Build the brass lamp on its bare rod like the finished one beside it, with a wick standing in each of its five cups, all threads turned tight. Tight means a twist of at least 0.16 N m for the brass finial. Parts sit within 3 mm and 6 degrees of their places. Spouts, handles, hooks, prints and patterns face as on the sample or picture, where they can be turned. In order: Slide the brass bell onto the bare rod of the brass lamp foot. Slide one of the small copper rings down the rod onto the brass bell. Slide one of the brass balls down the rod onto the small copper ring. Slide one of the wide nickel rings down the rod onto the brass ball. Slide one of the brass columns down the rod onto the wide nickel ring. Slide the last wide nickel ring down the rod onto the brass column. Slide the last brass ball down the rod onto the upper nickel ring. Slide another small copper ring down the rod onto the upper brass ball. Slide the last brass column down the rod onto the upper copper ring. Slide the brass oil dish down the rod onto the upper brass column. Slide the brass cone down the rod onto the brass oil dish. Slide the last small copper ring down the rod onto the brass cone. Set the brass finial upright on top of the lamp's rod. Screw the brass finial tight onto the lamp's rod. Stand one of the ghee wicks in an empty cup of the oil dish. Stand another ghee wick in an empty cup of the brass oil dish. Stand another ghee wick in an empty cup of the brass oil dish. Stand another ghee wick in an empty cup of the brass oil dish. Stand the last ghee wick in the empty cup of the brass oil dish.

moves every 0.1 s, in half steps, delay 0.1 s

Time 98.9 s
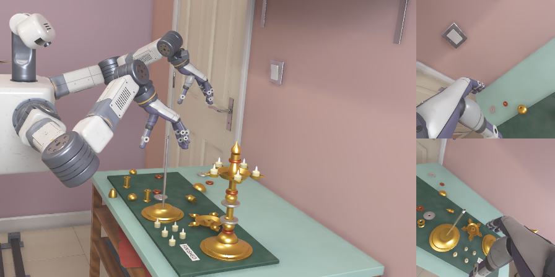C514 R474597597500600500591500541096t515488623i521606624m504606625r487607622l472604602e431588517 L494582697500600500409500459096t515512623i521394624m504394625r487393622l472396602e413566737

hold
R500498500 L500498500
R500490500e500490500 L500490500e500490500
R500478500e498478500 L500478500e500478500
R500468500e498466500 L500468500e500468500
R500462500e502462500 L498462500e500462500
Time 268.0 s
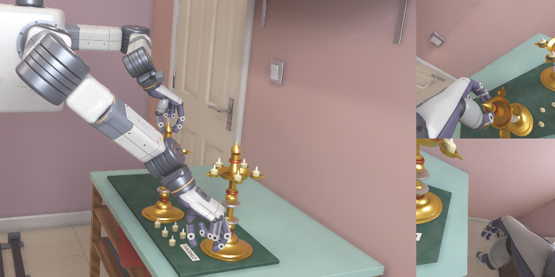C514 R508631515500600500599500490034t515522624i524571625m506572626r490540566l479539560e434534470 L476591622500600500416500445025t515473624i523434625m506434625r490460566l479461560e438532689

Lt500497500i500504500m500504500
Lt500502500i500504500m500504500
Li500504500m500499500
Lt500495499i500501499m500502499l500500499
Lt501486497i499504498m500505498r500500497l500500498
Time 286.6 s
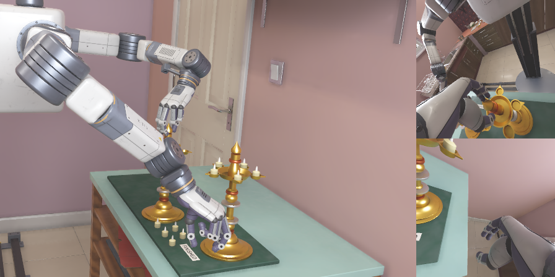C514 R508631515500600500599500490034t515522624i524571625m506572626r490540566l479539560e434534470 L476592622500600500542500591035t515478624i524429625m506428625r490459564l478460558e434539697

L500498500500398500500l501500501
L498498500498410500500e466438541
L498500500498424498500
L500500500500432498500l500501501e487422504
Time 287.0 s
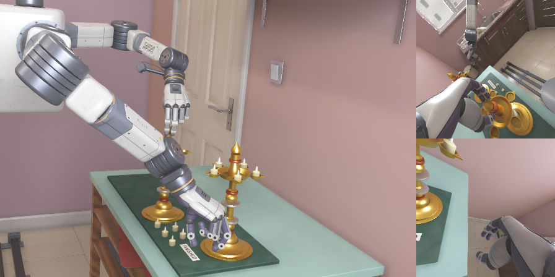C514 R508631515500600500599500490034t515522624i524571625m506572626r490540566l479539560e434534470 L476592622500600500474500596035t515478624i524429625m506428625r490459566l479460559e425530710

L500502500500436500500
L498500498500436502500e496472499
L498500498500436502500e498526510
L500500500500432500500e505562507
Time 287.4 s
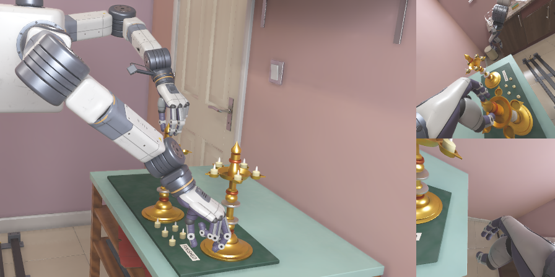C514 R508631515500600500599500490034t515522624i524571625m506572626r490540566l479539560e434534470 L476592622499600500432499574035t515478624i524429625m506428625r490460566l478461560e423518710

L502500502500418498500
L504500501500406498500
L503498496500398498500
L501498496500394500500
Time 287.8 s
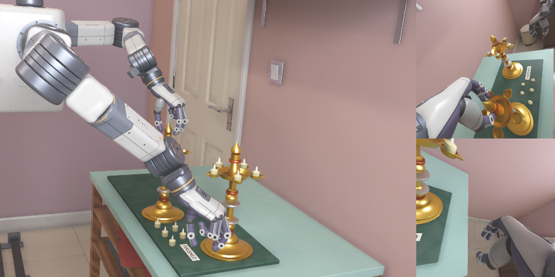C514 R508631515500600500599500490034t515522624i524571625m506572626r490540566l479539560e434534470 L476592623500600500402500520035t515478624i524429625m506428625r490460566l478461560e426528708

L502500498500392500500e553514418
L502502500502390500500
L500502500502392502500e545500404
L498500500502392502500e536496411
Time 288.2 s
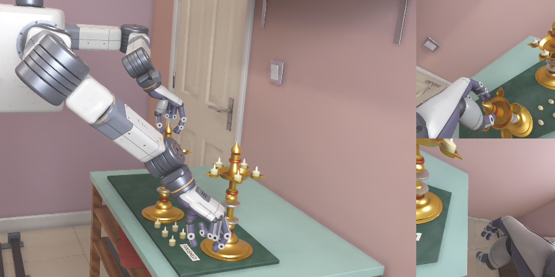C514 R508631515500600500599500490034t515522624i524571625m506572626r490540566l479539560e434534470 L476592622500600499417500444035t515478624i524429625m506428625r490460566l478461560e437532692

L500500500502394502500
L498500498502396502500t500496500i500505500m500505500e522504425
L500500500502410502500e515476438
L500500502502428500500i500505500m500505500e510474455
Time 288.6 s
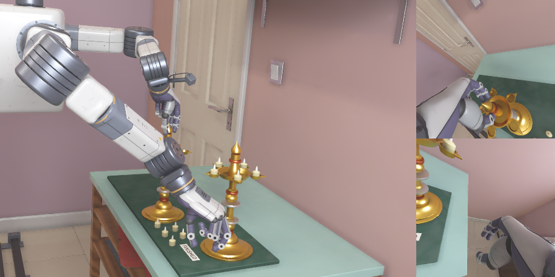C514 R508631515500600500599500490034t515522624i524571625m506572626r490540566l479539560e434534470 L476592622500600499479499402031t516476624i524431625m506431625r490460566l478461560e443533675

L498500500500454500500t499497500i500505500m500505500e505486474
L500500500500478500500t499497500i500505500m500505500
Li500505500m500505500
L500498500500508500500t500497501i500505500m500500499
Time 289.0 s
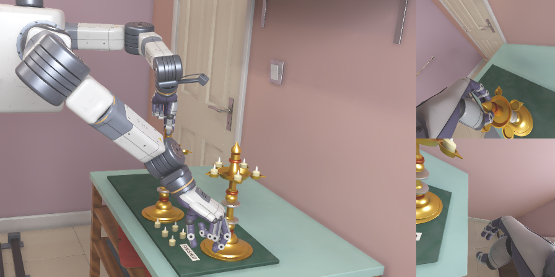C514 R508631515500600500599500490034t515522624i524571625m506572626r490540566l479539560e434534470 L476592622500600500508500400021t515473624i524437625m506436626r490460566l478461560e445529669

L500500500500534500500t500501500i500501500m500501499
L500500500500560500500t501491498i499505499m500506498r500500499l501500499e495500528
L500500500500586500500t502482494i498508496m499511496r500500497l501500497e489510549
L500502500500602500500t502481494i498509497
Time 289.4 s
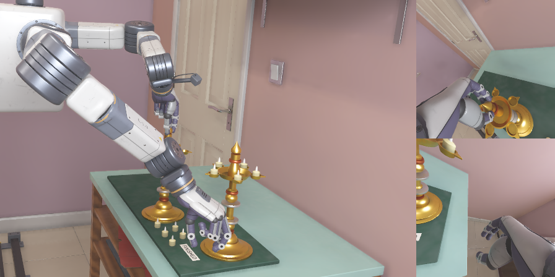C514 R508631515500600500599500490034t515522624i524571625m506572626r490540566l479539560e435533470 L476592622500600500467500405018t515471624i524439625m506438625r490460565l479461558e443529675

L500500500500608500500t502480493i498509496m499510495r500500497e475466571
L500500500500610500500t501478492i498510496m500511495r500500497l501499497e467470583
Re502496500 L500500502500610500500t501477492i498511496
L500500502500610500500m500511496r500500497
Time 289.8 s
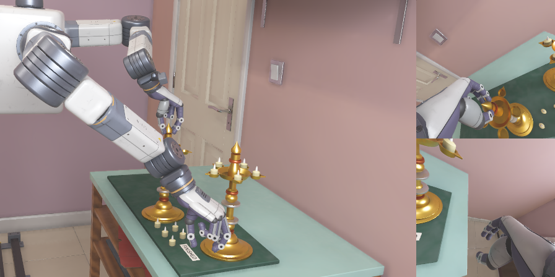C514 R508631515500600500599500490034t515522624i524571625m506572626r490540566l479539560e434535470 L476592622500600500414500449017t516471624i524440625m506438625r490460561l479461555e439525686

L500500502500610500500r500500497l500500498
L499500504498608500500
L501500504498600500500e450488566
L501500504500590502500t500477492r500499498l500499498
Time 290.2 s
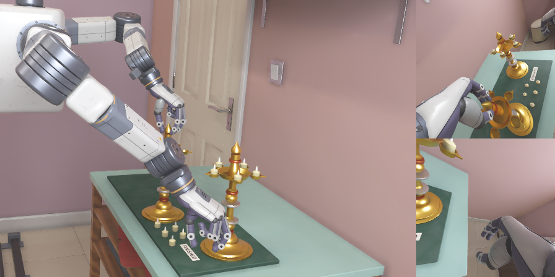C514 R508631515500600500599500490034t515522624i524571625m506572626r490540566l479539560e434534470 L476592622500600500406500535017t516470624i524440625m506438625r490460558l479460553e426522707

L502500502500580502500
L504500503498570500500
L503500505498564500500r499499499l500499499
L504500503498564502500
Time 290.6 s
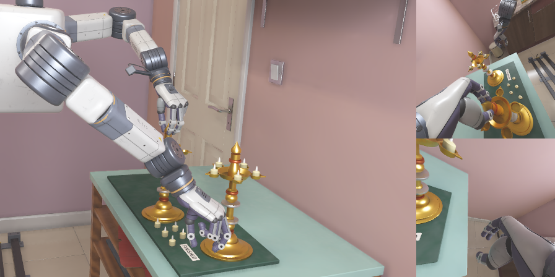C514 R508631515500600500599500490034t515522624i524571625m506572626r490540566l479539560e434534470 L476592622500600501439500579016t516470624i524439625m506438625r490459557l479459551e423520710

L506500503500566502500e505560505
L506500503500570502500t499477492r500498499
L506500503498576502500
L504500503500590502500
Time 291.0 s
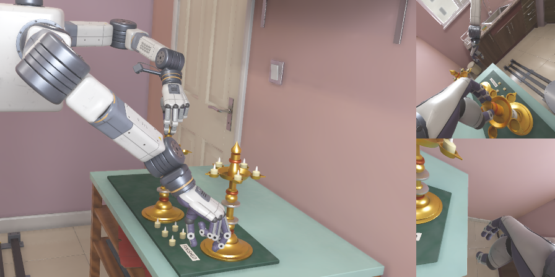C514 R508631515500600500599500490034t515522624i524571625m506572626r490540566l479539560e435533470 L476592622500600501479499598016t517470624i524439625m506438625r490457556l478458551e424529711

L504500501500604502500e545540439
L504500501500610502500t497478492
L504500501500612502500e552512412
L504500499500610502500
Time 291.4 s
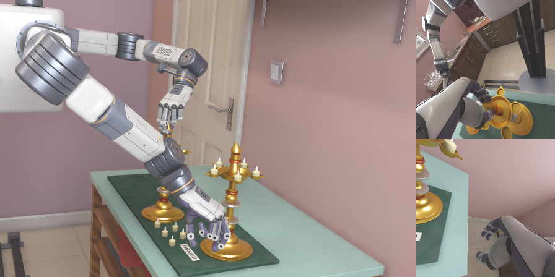C514 R508631515500600500599500490034t515522624i524571625m506572626r490540566l479539560e434534470 L476592622501600500552500585016t517470624i524439625m506438625r490457556l478458551e433539700

L504500499502612500500e544492400
L502500498502612500500t495478492
L502500498502608500500e530482410
L502500498502594502500
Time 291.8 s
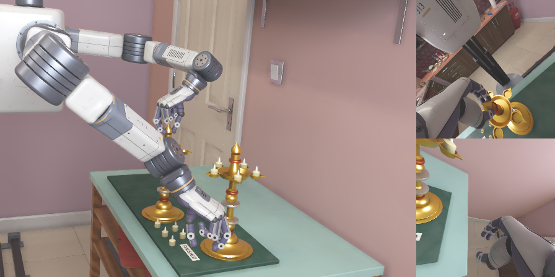C514 R508631515500600500599500490034t515522624i524571625m506572626r490540566l479539560e434534470 L476592622501600499598499521016t518469624i524438625m505438625r490457556l478458551e442538680

L502500498502574502500
L502500498502542500500t493479492
hold
hold
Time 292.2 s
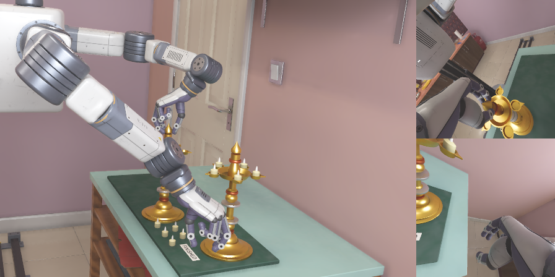C514 R508631515500600500599500490034t515522624i524571625m506572626r490540566l479539560e434534470 L476592622500600499597499477016t518469624i524438625m505438625r490457556l478458551e445536670

Lt495485495i498510497m500508497
L500500498502496500500t498495498i499503499m500503499
L500500498502488500500t500501500i500499500m500499500
L500500500500478500500t500503500i500497500m500497500
